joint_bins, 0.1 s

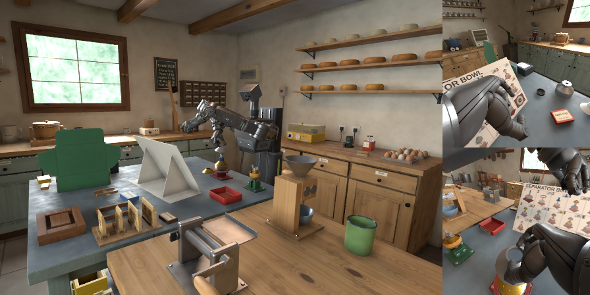R joints 121 6 -108 103 74 -33 109, 438 203 189, -19 56 -81, 94 33 0, 18, tips 14 17 91, 14 59 92, 5 37 56, -8 35 50, -18 34 45. L joints 99 43 -74 75 107 -66 30, 619 141 282, -15 -57 -81, -97 26 0, 25, tips 13 -13 90, 14 -66 91, 5 -37 62, -8 -34 55, -18 -33 50. Torso joints 598. Base. Camera 1191 1489 491, -49 -85 -20, -87 50 2

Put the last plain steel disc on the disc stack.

123 126 126 129 116 129 136 46 128 128 128 128 128 128 128 128 129 128 128 129 129 127 129 128 128 128 128 128 128 128 80 128 128 128 128 128 128 128 128 128 128 128 128 128 128 128 128 128 128 128
